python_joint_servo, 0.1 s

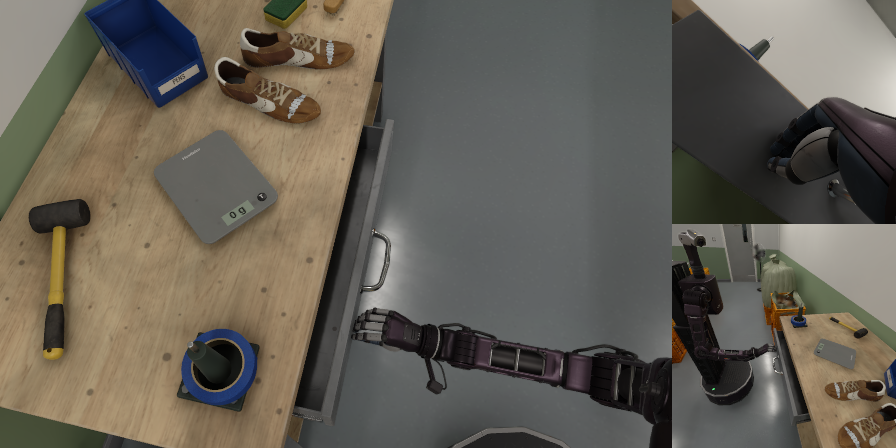R joints -8 19 -6 90 7 23 10, 503 -197 38, 90 15 -41, 40 7 91, 3, tips 13 31 104, 18 47 105, 4 48 105, -11 48 102, -23 50 91. Torso joints 627. Camera 408 64 1027, 20 -42 -88, -94 -35 -4
arm.servo_j([-0.142, 0.324, -0.100, 1.570, 0.128, 0.405, 0.177])
arm.gripper.move(0.003)
arm.move_thumb(0.013, 0.031, 0.104)
arm.move_index(0.018, 0.047, 0.105)
arm.move_middle(0.004, 0.048, 0.105)
arm.move_ring(-0.011, 0.048, 0.102)
arm.move_little(-0.023, 0.050, 0.091)
torso.move(0.627)

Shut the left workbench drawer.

arm.servo_j([0.026, 0.303, -0.148, 1.413, 0.121, 0.399, 0.187])
arm.gripper.move(0.007)
arm.move_thumb(0.013, 0.031, 0.105)
arm.move_index(0.018, 0.051, 0.106)
arm.move_middle(0.003, 0.050, 0.106)
arm.move_ring(-0.011, 0.049, 0.102)
